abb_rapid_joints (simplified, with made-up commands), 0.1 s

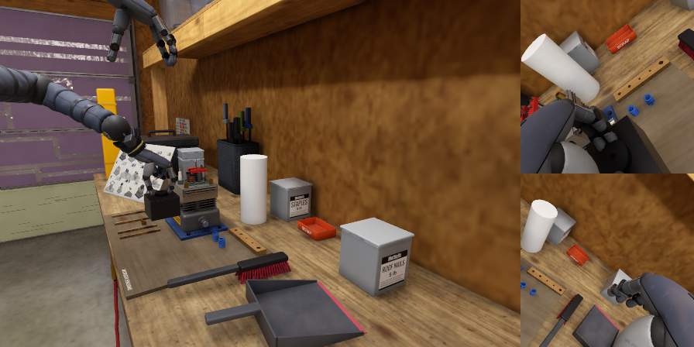R joints 126 8 -83 97 -90 97 -91, 436 73 573, 0 0 -100, 100 0 0, 96, tips 15 -12 123, 21 106 124, 4 106 125, -13 107 122, -28 104 102. L joints 89 67 -112 121 39 -54 75, 501 276 216, 1 0 -100, -100 0 -1, 31, tips 16 -24 124, 24 -70 125, 7 -69 125, -10 -43 56, -22 -41 51. Torso joints 888. Base. Camera 290 -642 482, 52 82 -23, 85 -53 1
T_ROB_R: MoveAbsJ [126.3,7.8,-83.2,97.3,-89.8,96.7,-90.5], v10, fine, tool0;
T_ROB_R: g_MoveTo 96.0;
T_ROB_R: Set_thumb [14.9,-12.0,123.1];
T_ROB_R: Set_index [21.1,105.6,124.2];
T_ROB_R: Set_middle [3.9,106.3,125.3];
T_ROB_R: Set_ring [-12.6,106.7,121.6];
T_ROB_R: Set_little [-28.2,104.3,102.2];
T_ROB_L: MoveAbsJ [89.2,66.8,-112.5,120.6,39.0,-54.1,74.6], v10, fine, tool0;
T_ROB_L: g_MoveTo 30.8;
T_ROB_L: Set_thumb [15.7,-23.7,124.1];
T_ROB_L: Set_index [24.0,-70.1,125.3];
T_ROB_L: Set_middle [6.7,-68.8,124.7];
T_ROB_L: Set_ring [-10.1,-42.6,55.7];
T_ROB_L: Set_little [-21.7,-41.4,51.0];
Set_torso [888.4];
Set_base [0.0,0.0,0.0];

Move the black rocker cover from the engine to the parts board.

T_ROB_R: MoveAbsJ [126.3,7.8,-83.2,97.4,-89.8,96.7,-90.5], v10, fine, tool0;
T_ROB_L: MoveAbsJ [80.9,63.8,-112.8,119.9,28.2,-54.1,83.3], v400, fine, tool0;
T_ROB_L: g_MoveTo 16.1;
T_ROB_L: Set_thumb [16.8,-43.3,118.3];
T_ROB_L: Set_index [22.9,-59.9,123.1];
T_ROB_L: Set_middle [6.3,-58.6,121.0];
T_ROB_L: Set_ring [-10.5,-42.1,56.2];
T_ROB_L: Set_little [-21.2,-41.0,51.4];
